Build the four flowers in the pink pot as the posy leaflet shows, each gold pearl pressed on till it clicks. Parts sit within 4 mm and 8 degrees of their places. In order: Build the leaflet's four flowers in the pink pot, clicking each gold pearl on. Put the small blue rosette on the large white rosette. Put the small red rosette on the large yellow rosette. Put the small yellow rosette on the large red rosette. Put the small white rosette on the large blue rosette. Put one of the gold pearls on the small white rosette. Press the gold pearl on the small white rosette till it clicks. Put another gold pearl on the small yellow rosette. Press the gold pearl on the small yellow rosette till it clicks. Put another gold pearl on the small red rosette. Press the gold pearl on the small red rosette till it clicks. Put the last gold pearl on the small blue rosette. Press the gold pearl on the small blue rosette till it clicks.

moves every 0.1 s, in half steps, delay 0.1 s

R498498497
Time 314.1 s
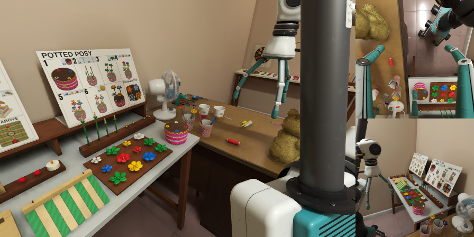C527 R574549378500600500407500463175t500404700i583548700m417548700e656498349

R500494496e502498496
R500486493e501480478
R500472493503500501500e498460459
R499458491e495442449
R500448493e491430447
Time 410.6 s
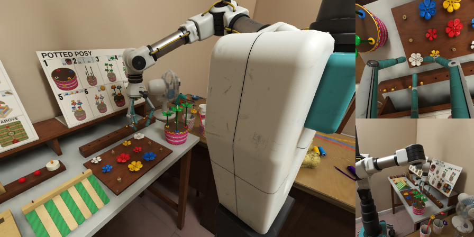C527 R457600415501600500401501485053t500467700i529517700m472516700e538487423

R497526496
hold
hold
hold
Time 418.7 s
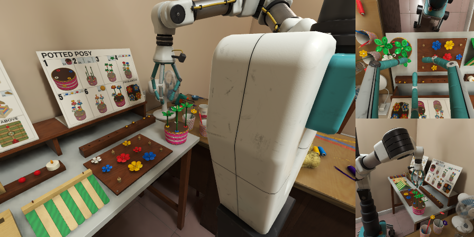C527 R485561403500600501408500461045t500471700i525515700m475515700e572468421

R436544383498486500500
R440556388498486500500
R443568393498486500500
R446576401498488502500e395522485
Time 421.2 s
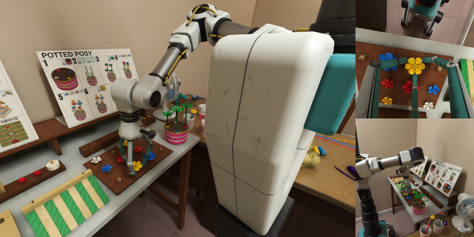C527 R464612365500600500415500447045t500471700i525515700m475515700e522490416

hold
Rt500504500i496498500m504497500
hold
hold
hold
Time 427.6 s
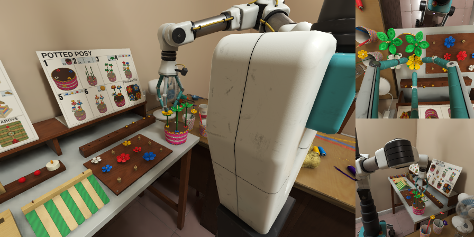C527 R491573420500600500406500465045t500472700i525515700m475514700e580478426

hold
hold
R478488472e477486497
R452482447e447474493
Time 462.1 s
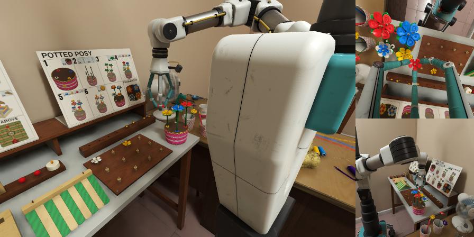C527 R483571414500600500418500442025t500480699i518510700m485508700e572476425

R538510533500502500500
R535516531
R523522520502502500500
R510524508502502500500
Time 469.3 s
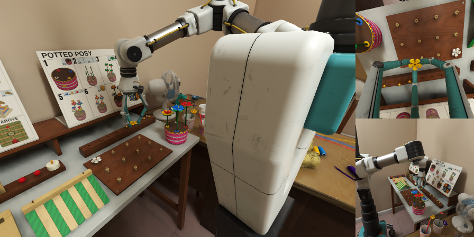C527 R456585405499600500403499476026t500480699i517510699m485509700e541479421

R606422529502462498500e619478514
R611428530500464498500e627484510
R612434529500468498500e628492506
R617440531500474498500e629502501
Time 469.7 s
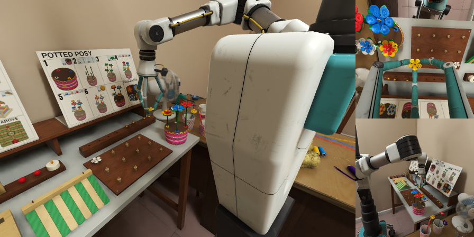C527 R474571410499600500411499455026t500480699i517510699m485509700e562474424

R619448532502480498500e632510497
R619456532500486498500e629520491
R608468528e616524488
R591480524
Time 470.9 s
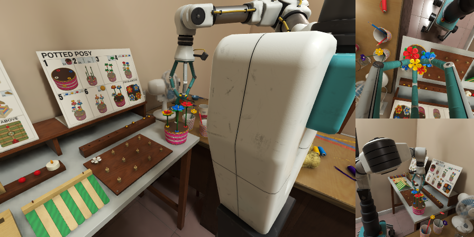C527 R507559420500600500418500442026t500480699i517510699m485509700e598478422

R535518503
R527526502
R512530499500502500500
R502528500
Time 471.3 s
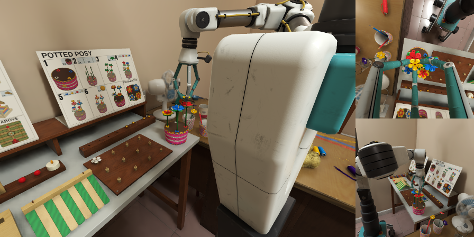C527 R511562421499600500418500443026t500480699i517510699m485509700e603482422

R500518498
hold
hold
hold
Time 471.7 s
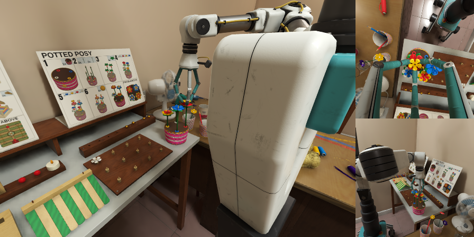C527 R512566421500600500418500443026t500480699i517510699m485509699e603483422

Rt500493500i506503500m494503500
hold
Rt500493500i505503500m494503500
R499500496t500492500i505504500m494504500
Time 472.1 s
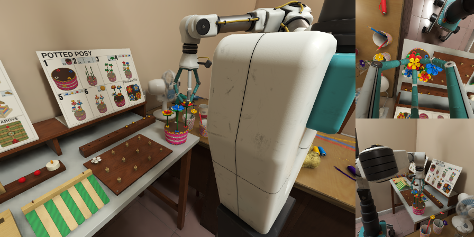C527 R512566421500600500418500443037t500474699i522512699m480511699e603483422

Rt500498500i502501500
Rt500501500i500500501m498501500
Rt500504500i498499500m501500500
Rm501499500
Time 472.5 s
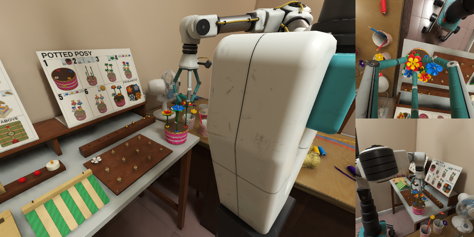C527 R512567421500600500418500443044t500471699i524514700m476514699e603483422

hold
hold
hold
R488466490
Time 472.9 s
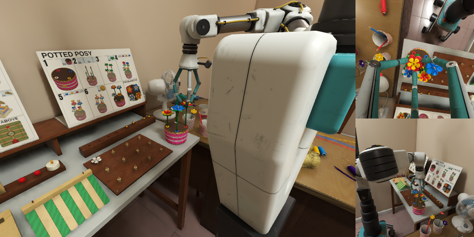C527 R512567421500600500418500443041t500473699i523513699m477513699e603483422

R472440481500502500500e478464494
R437440462502506500500e442446498
R409462446500510500500e409444503
R388490434500512500500e383454506
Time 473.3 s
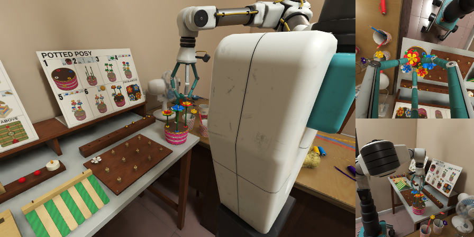C527 R505559417499600501416500445041t500473699i523513699m477513699e593475422

R381506431500516500500e376462504
R383516429500518500500e371470499
R383522429500520502500e372478492
R383528431498522502500e373486488
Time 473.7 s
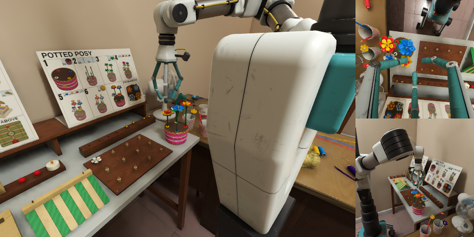C527 R485560406501600501412501453041t500473699i523514699m477513699e570468421

R386532432498524502500e374494484
R388538434498526502500e375502479
R388542434500528502500e376508473
R390548433500526502500e377518469
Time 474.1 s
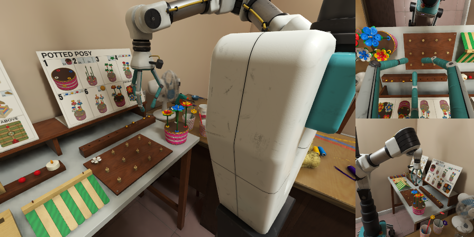C527 R465566395501600500406501467041t500473699i523514699m477513699e546467417

R390552435500526502500e380526466
R393558437500524502500e384532461
R397564438500522502500e389540460
R402574441500518502500e393550457
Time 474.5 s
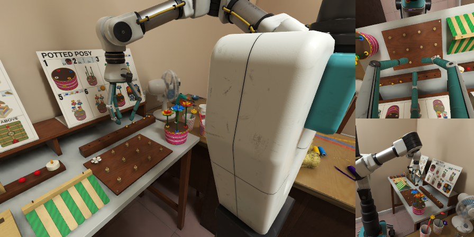C527 R446576384501600500402501482041t500473699i523514699m477513699e524472410

R407580446500514502500e401558457
R418592450500512502500e409564458
R430600458500510502500e420570462
R453600469e441568474
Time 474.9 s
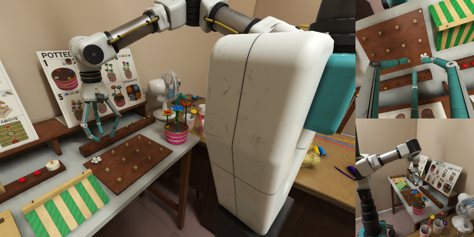C527 R430590375501600500400501491041t500473699i523514699m477513699e507483402

R472588481500504502500e460562486
R488558490e480538494
hold
hold
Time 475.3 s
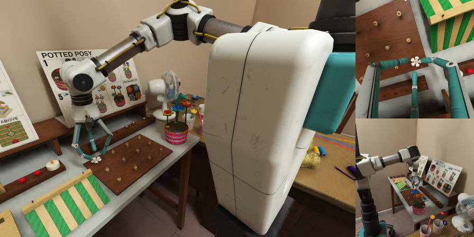C527 R425604372501600500400501493041t500473699i523514699m477513699e502490400

R500500498500500502500
hold
hold
R502516498
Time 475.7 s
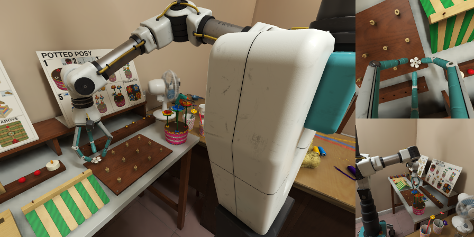C527 R425605372500600500400500493041t500473699i523514699m477513699e502490400

R504534499
R504540499
R500532498
R499518496
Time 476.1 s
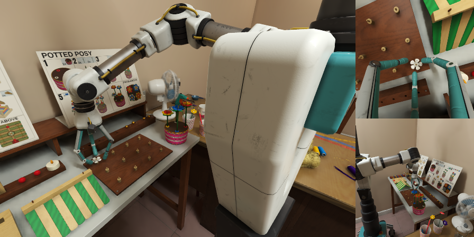C527 R425610372500600500400500493041t500473699i523514699m477513699e501494400

hold
hold
R502500498
hold
hold
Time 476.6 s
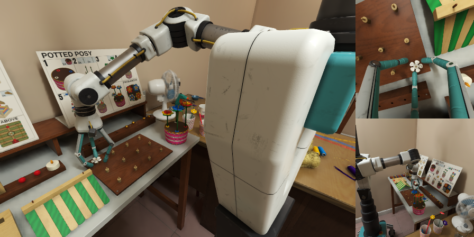C527 R425612372500600500400500493041t500473699i523514699m477513699e501495400

hold
Rt500506500i494496500m506497500
hold
Rt500506500m505497500
Rt500505500
Rt500503500
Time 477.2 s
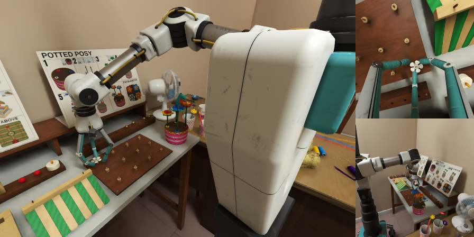C527 R425612372500600500400500493028t500480699i517510699m482510699e501495400

hold
hold
hold
hold
R500484498
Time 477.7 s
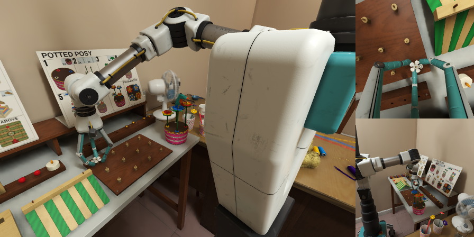C527 R425612372500600500400500493026t500482699i517510699m483510699e501495400

R500464498
R506434501e517460505
R515410503500498500500e529446510
R533392511e547434521
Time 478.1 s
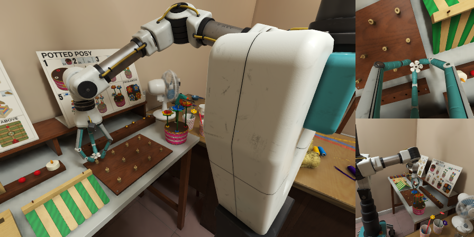C527 R426603373499600500400499493026t500482699i517510699m483510699e504489401

R552386522500496500500e566430531
R572390532500494500500e584426538
R588398539500494498500e595434541
R597408543500492498500e605438541
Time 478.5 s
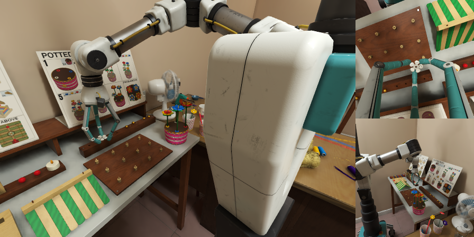C527 R435587377499600500400499490026t500482699i517510699m483510699e513479405

R604418546500492498500
R608426549500492498500
R611432550500492498500
R615438551502492498500e627474532
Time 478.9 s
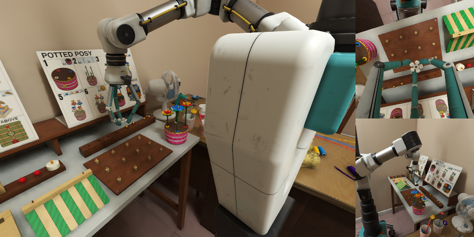C527 R456571387499600500401499485026t500482699i517510699m483510699e539468415

R615444553502492498500e631480528
R619450553e636488523
R617456553500496498500e637498518
R608466547
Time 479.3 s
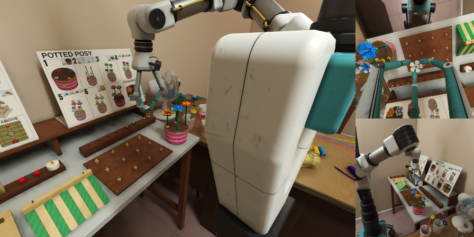C527 R476562397499600500402499481026t500482699i517510699m483510699e562465419

R590474540500498498500
R556484523
R526492509
hold
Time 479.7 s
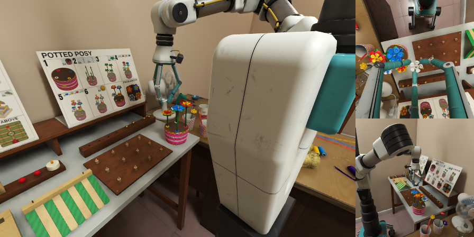C527 R488559402499600500402499481026t500482699i517510699m483510699e576466420

hold
hold
hold
R518498506
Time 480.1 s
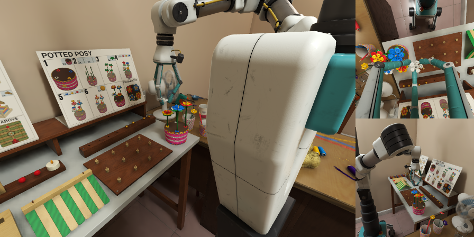C527 R488559402499600500402499481026t500482699i517510699m483510699e576466420

R538500515
R560502522e568520502
R569506524
R564510523
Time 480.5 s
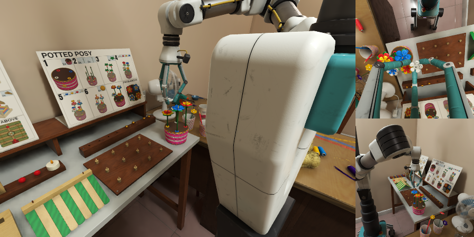C527 R497560406499600500402499481026t500482699i517510699m483510699e586469421

R553516519
R533522511
R515524505
R504524499
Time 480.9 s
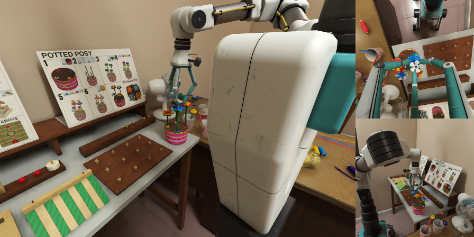C527 R504563409499600500402499481026t500482699i517510699m483510699e593474421

R500520498
R500512498
hold
hold
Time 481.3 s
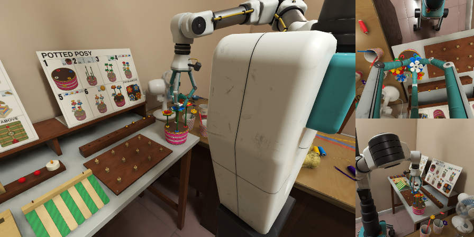C527 R504566409500600500402500481025t500482699i517510699m483510699e593475422

hold
Rt500493500i506504500m494503500
Rm495503499
Rt500493500i507504500m495503499
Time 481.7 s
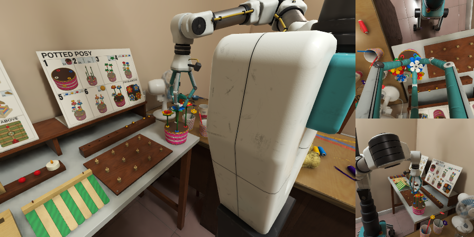C527 R504566409500600500402500481035t500477699i521512699m479512699e593475422

Rt500494500m496503500
Rt500497500i501500500m498501501
Rt500499500m500500501
Rt500502500i499499500
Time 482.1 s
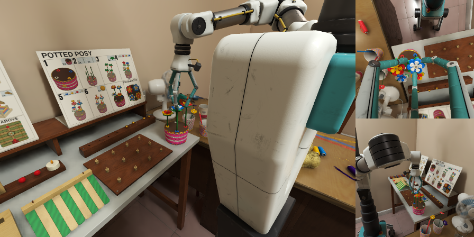C527 R504566409500600500402500481043t500472699i524514699m476514699e593475422

hold
Ri499500500
hold
hold
R488470501500502500500
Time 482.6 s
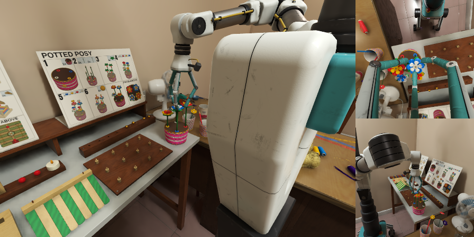C527 R504566409500600500402500481040t500474699i523513699m477513699e593475422

R469448507500506500500e480472492
R434450516502512500500e443462493
R403476524502518500500e410470500
R384502531500526500500e389484505
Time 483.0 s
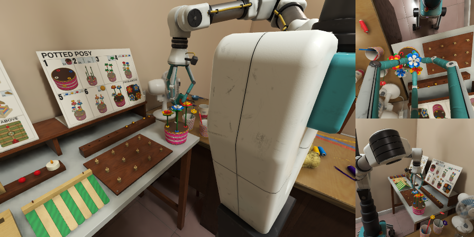C527 R497560411499600500401499485040t500474699i523513699m477513699e584469421

R378520534500532500500e383496506
R382528533500538500500e386504503
R390534531500542502500e392510500
R396538530500544502500
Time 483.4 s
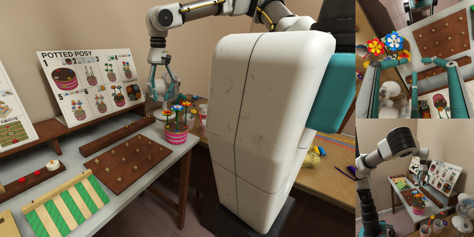C527 R477563417501600500400501505040t500474699i523514699m477513699e563469421

R402542529502544502500
R402548529502544502500
R401556527502544502500
R401566527502540502500e399546486
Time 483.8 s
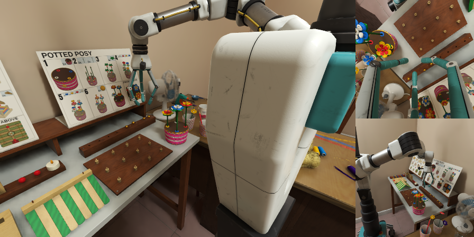C527 R459571423501600500405501531040t500474699i523514699m477513699e544473420

R405574526502536502500e401554484
R413586524500530502500e407566485
R426596520500524502500e420576488
R450596513502516502500e439568490
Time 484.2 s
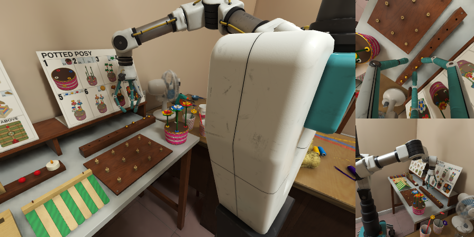C527 R443585428501600499414501550040t500474699i523514699m477513699e527484417

R471584506503508504500e461558498
R488552502e484532499
Re495520503
R500504498
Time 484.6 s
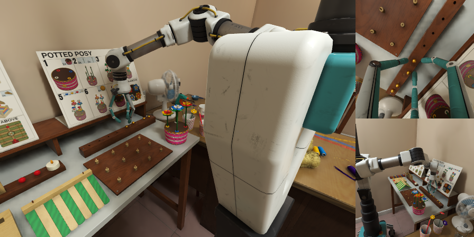C527 R438599430500600500416500555040t500474699i523514699m477513699e522491417

hold
hold
hold
Rt500506500i494497500m506497500
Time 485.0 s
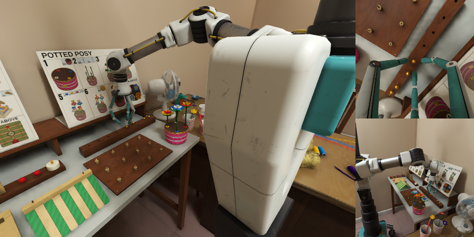C527 R438599430499600500416499555040t500474699i523514699m477513699e523491417

hold
Rt500506500i494497500m506497500
Rt500504500i496498500m503498500
Ri498498500
